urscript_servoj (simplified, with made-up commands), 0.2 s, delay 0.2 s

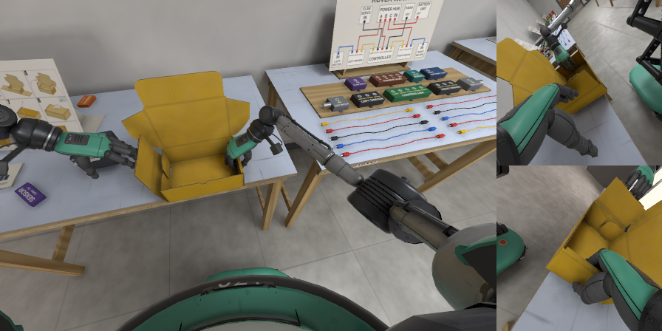R joints 46 16 -47 69 74 -76 -70, 486 -11 804, 0 1 -100, -17 99 1, 3, tips 16 40 122, 19 58 124, 5 58 124, -12 59 120, -27 59 109. L joints 18 59 -9 92 99 -85 -73, 428 335 909, 1 -7 -100, -17 98 -8, 96, tips 15 12 123, 21 -106 124, 4 -106 125, -13 -107 122, -28 -104 102. Torso joints 292. Base. Head -5 50. Camera 105 -7 1338, 58 -6 -81, -9 -100 1
right: servoj([0.8075, 0.2814, -0.8286, 1.2031, 1.2891, -1.3343, -1.2146])
right: rq_move(248)
right: set_thumb([0.016, 0.040, 0.122])
right: set_index([0.019, 0.058, 0.124])
right: set_middle([0.005, 0.058, 0.124])
right: set_ring([-0.012, 0.059, 0.120])
right: set_little([-0.027, 0.059, 0.109])
left: servoj([0.3128, 1.0232, -0.1540, 1.6138, 1.7300, -1.4795, -1.2677])
left: rq_move(0)
left: set_thumb([0.015, 0.012, 0.123])
left: set_index([0.021, -0.106, 0.124])
left: set_middle([0.004, -0.106, 0.125])
left: set_ring([-0.013, -0.107, 0.122])
left: set_little([-0.028, -0.104, 0.102])
set_torso([0.292])
set_base([0.000, 0.000, 0.0000])
set_head([-0.0859, 0.8705])

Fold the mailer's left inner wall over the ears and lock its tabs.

right: servoj([0.8049, 0.2679, -0.8356, 1.1644, 1.2820, -1.3204, -1.2290])
right: rq_move(254)
right: set_thumb([0.021, 0.074, 0.102])
right: set_index([0.020, 0.036, 0.114])
right: set_middle([0.005, 0.048, 0.119])
right: set_ring([-0.012, 0.056, 0.119])
right: set_little([-0.027, 0.057, 0.109])
left: servoj([0.4627, 0.9275, -0.3215, 1.7191, 1.5572, -1.4622, -1.0516])
left: set_middle([0.003, -0.108, 0.125])
left: set_little([-0.028, -0.105, 0.102])
set_base([0.000, 0.000, -0.0002])
